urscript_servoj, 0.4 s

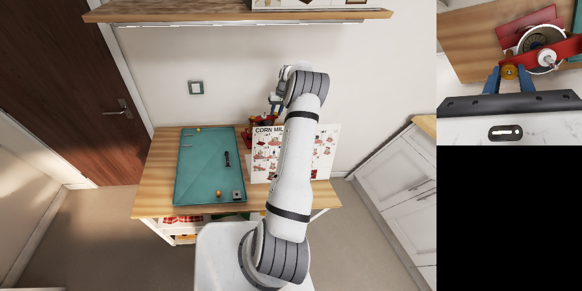R joints 17 52 63 0 65 166, 719 -202 1057, 0 0 -100, 6 100 0, 30. Torso joints 610. Base. Head -2 50. Camera 1 147 1638, 65 -2 -76, -4 -100 0
servoj([0.2961, 0.9000, 1.0975, -0.0036, 1.1428, 2.9041])
rq_move(185)
set_torso([0.610])
set_base([0.000, 0.000, 0.0000])
set_head([-0.0372, 0.8671])

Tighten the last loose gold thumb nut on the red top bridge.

rq_move(157)
set_base([0.000, 0.000, -0.0004])
